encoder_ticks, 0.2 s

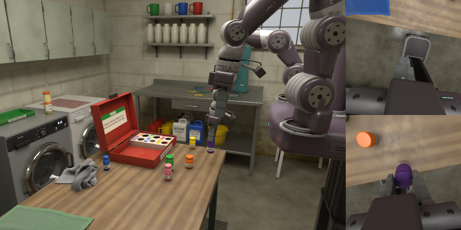R joints 2 32 40 101 -12 1 11, 400 -204 149, 12 -1 -99, -3 -100 0, 35. L joints 19 -5 -1 140 2 41 -20, 296 263 418, 10 1 -99, 0 -100 -1, 0. Torso joints 939. Base. Camera 189 977 623, 32 -90 -29, -94 -34 1
2076,2407,2503,3199,1910,2056,2177,35,2261,1995,2034,3635,2072,2512,1819,0,939,0,0,2048

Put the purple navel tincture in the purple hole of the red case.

2087,2487,2357,3200,2018,2127,2067,30,2260,1990,2047,3630,2073,2510,1819,0,940,0,0,2048
